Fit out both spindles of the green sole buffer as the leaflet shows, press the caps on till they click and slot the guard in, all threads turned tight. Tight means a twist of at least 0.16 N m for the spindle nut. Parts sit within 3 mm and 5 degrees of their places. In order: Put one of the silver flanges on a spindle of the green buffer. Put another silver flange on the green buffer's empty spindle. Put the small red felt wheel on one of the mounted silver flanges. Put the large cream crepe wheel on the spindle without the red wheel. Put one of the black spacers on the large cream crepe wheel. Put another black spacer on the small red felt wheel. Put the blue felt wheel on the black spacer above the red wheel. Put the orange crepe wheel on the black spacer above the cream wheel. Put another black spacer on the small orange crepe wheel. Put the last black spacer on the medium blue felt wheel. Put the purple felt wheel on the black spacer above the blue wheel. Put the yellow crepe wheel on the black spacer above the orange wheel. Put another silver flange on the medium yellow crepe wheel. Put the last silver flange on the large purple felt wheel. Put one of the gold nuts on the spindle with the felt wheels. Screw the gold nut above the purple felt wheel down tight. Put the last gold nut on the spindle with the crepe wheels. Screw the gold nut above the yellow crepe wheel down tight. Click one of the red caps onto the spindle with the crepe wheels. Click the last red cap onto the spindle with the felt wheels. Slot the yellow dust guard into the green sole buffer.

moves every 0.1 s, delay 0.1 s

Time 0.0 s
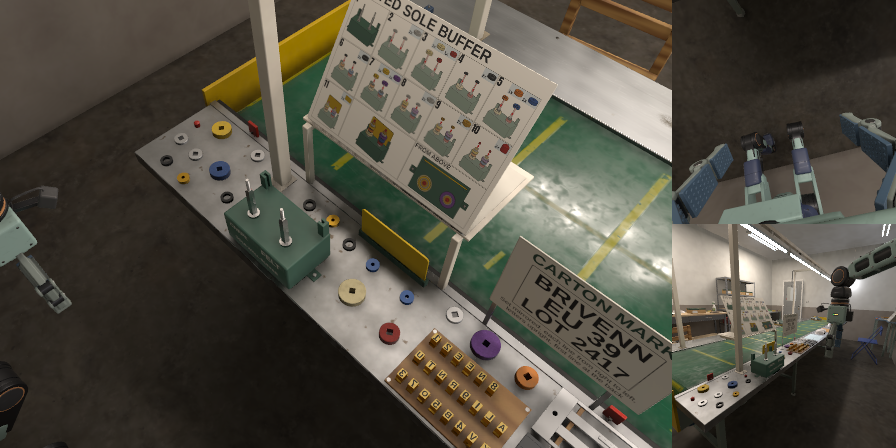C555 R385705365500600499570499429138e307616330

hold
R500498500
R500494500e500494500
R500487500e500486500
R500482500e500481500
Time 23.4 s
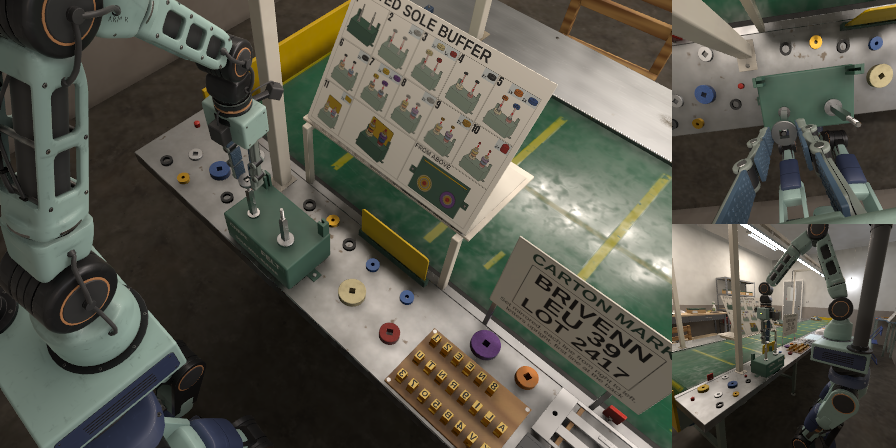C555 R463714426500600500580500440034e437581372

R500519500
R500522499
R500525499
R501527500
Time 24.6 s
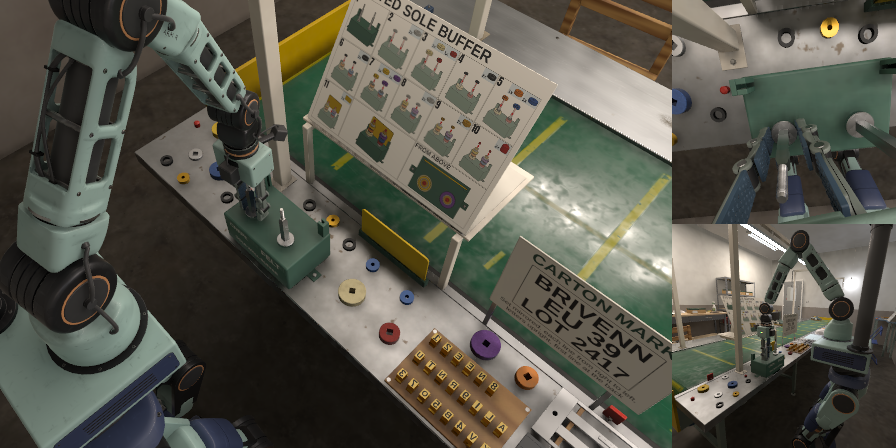C555 R463737426499600501580501440034e446591387

hold
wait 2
R500500500500500500515
hold
hold
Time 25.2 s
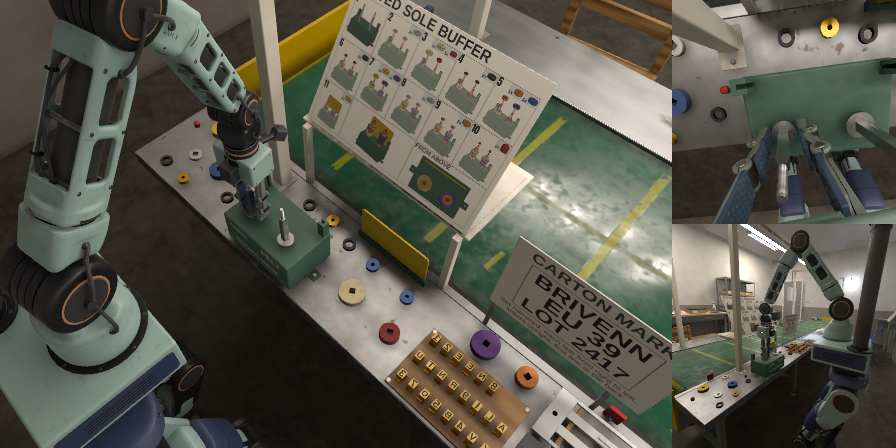C555 R463737426499600501580501440042e446590387

R500500500
hold
R500492500
R500482500499500499500
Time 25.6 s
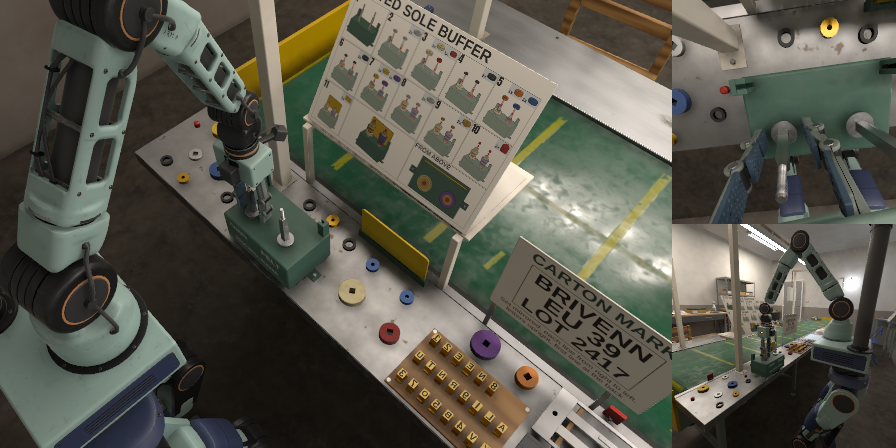C555 R463736426499600501580501440050e445590386

R500468500
R500457500500500500506
R501451499
R501452498500499501500
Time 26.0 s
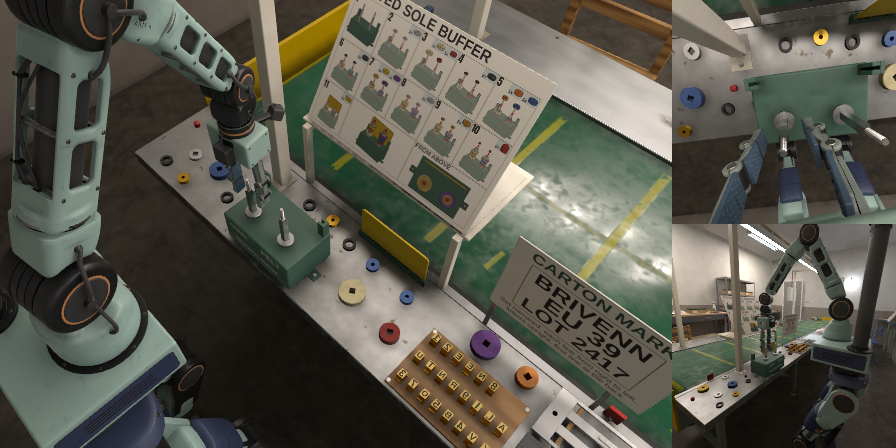C555 R463719426501600501580500440055e438582374

R509460493
R518469485
R530479475
R537488469
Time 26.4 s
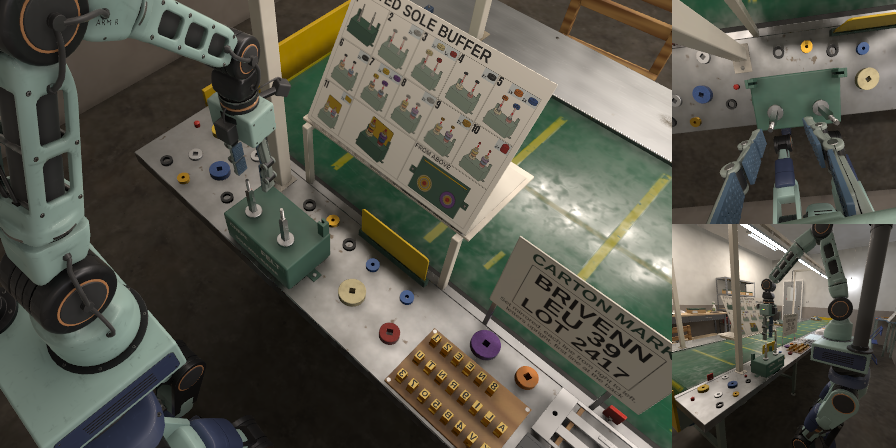C555 R471704420500600501581500441056e434577363

R541498466499499500500
R542506466
R541515466
R540520468
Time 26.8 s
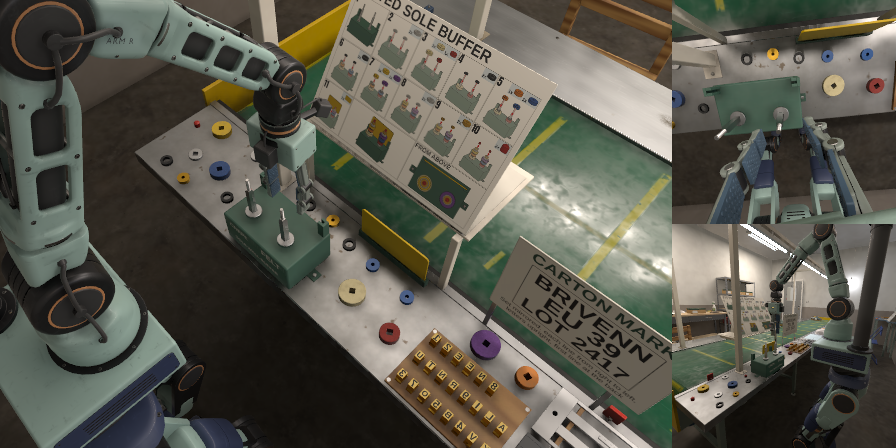C555 R488706405499600500581501442056e440578361

R539523468
R537525470
R536528470500499499500
R536530470
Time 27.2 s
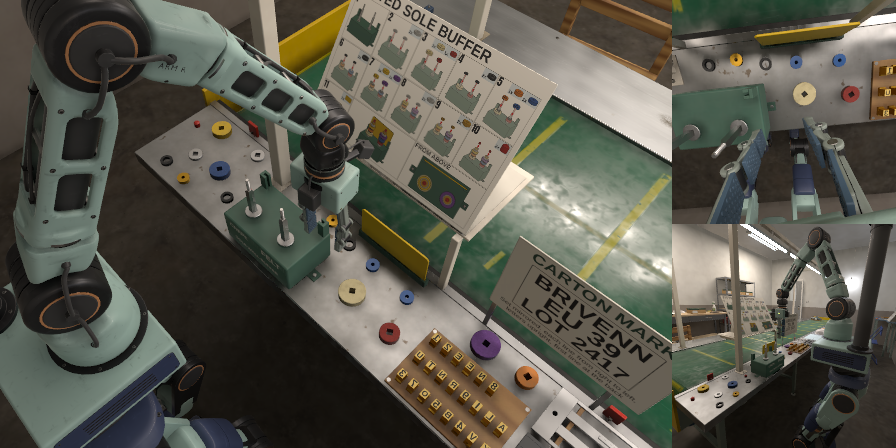C555 R505718392499600500582501442055e453583362

R535531471
R532532471
R531534472
R530535473
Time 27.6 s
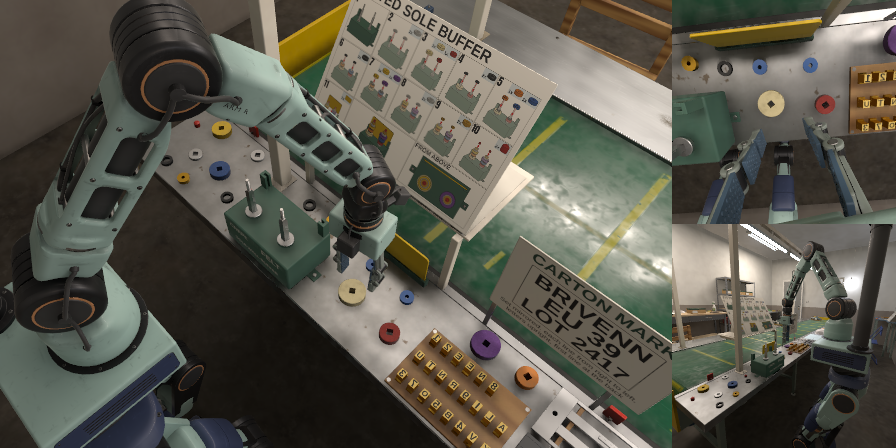C555 R519732379499600501582501443056e469592361

R529537474
R526537476499499498500
R521536481
R514532487
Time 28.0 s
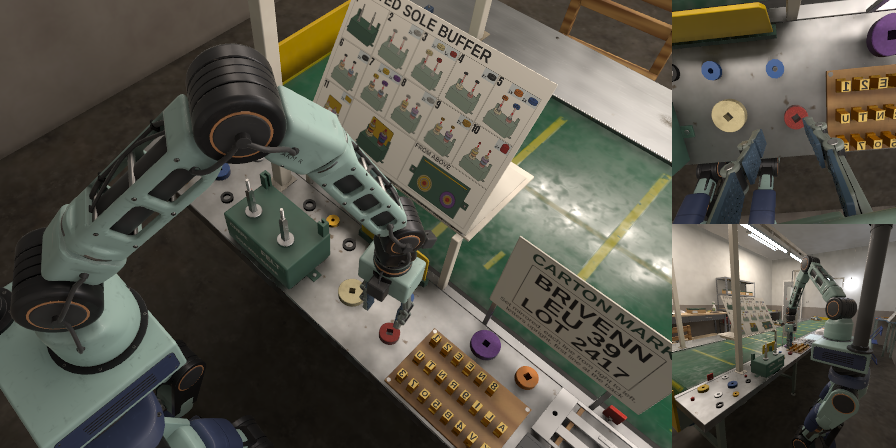C555 R531748369500600500582500443056e483605358

R507524494
R503517498
R500509500
R500503500
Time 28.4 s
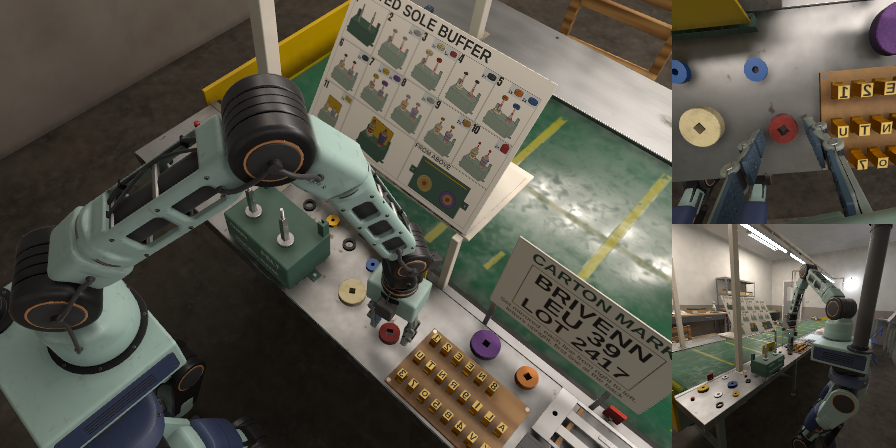C555 R533756367500600500582500443056e488611358

R499500500500500500500
hold
R500500501
R500504501
R500509501
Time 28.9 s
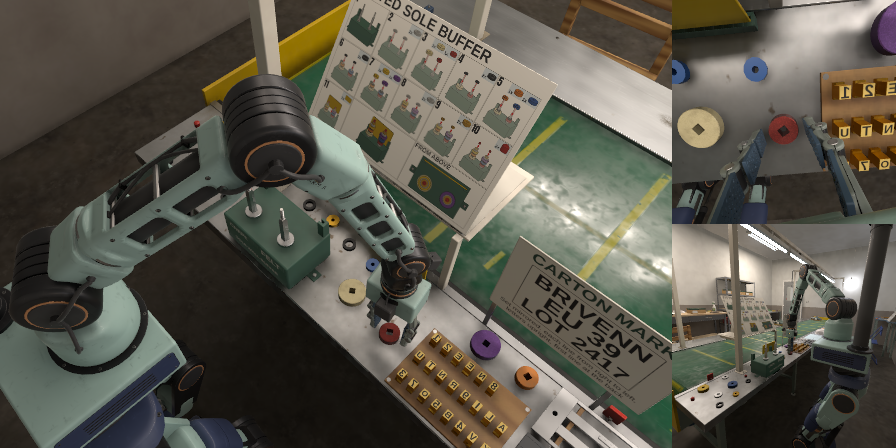C555 R532757367500600500582500443055e488611358

R500509501
R500506501
R500503500
hold
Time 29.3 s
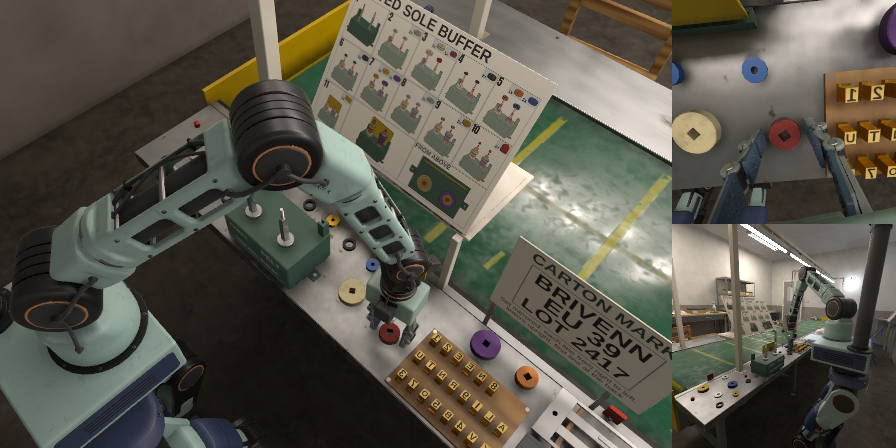C555 R532760368500600500582500443056e490613358

hold
R500500500500500500474
hold
hold
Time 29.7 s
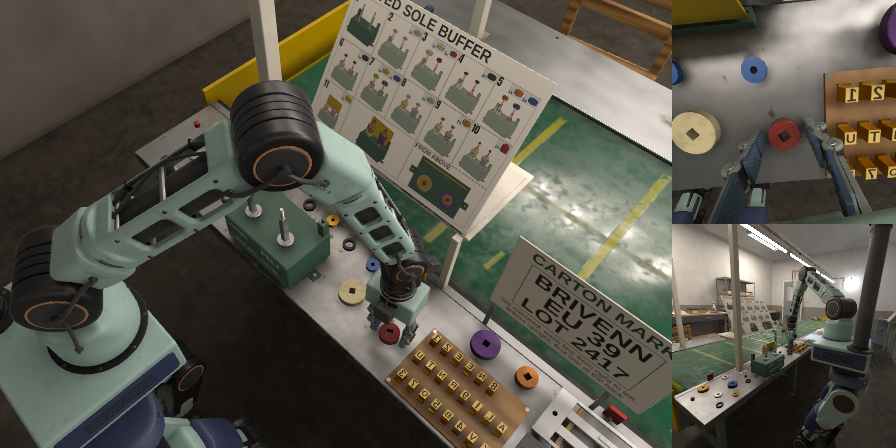C555 R532760368500600500582500443044e490613358

hold
hold
hold
R500497500
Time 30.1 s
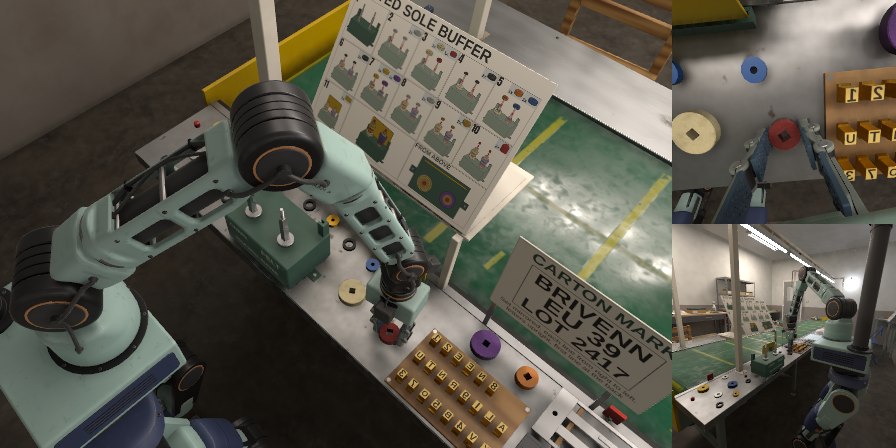C555 R532760368500600500582500443040e490613358

R499487501
R496476503500502500500
R488466510500506500500
R481461516500509500500
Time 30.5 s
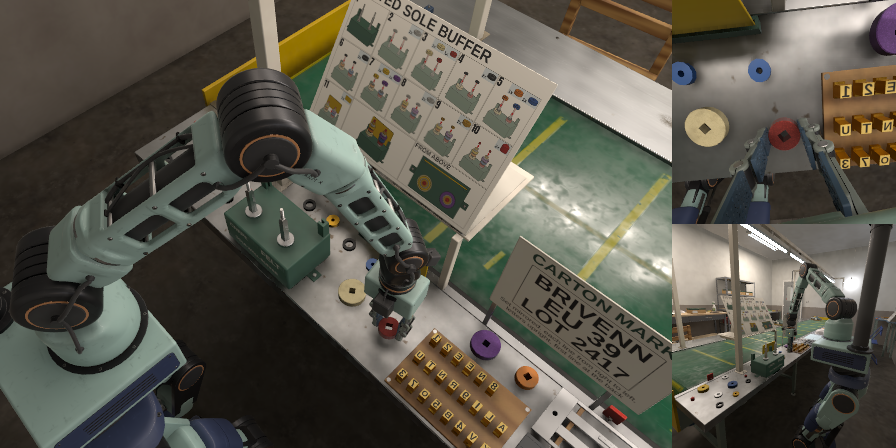C555 R530750370500600500580500440040e484606359

R475461521500510501500
R471463524500510501500
R470464526500510501500
R468465527500510501500
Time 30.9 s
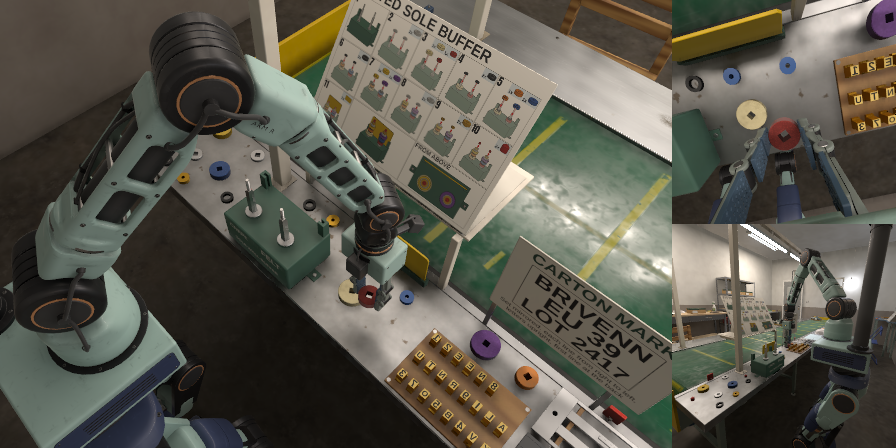C555 R518734379501600500570499429040e468593364

R468465527500510501500
R469466526500510501500
R469467527500510501500
R468469527500510501500
